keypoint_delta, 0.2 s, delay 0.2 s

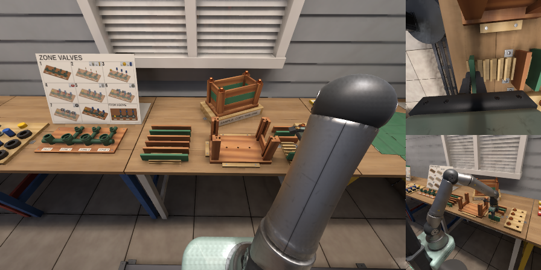R 447 560 436, 0 100 0, 1 0 100, 10. Base. Camera 1446, 0 71 71, 100 0 0

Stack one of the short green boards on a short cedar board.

R481399509504500511495499490
